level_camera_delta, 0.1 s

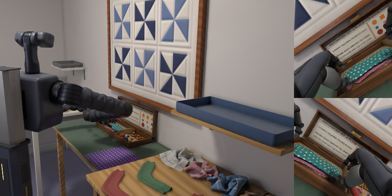R -229 617 1838, 37 83 43, 65 -56 51, 12, tips 15 28 124, 15 66 125, 7 43 75, -10 40 66, -21 39 60. L -328 618 1993, 54 83 17, -73 56 -39, 12, tips 15 -28 124, 16 -66 126, 6 -43 74, -10 -40 66, -21 -39 60. Base. Camera 705, 0 23 97, 100 -1 0

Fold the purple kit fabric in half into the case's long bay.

R486480491490501512501t500500500i499501500m500500500r500500499l500500500 L485479492492500514501t500499500i500500500m500500500r500500500l500500500 B500500500
